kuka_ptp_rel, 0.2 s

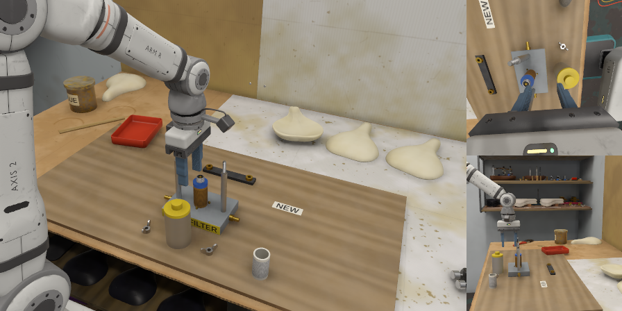R joints 11 5 120 0 55 -100, 448 -78 158, 0 0 -100, -100 2 0, 51. Torso joints 348. Base. Camera -181 -424 657, 79 31 -54, 38 -92 3

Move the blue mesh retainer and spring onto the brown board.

PTP_REL {A1 -0.55, A2 3.92, A3 -4.02, A4 0.00, A5 0.07, A6 0.55}
GRIP(50.0)
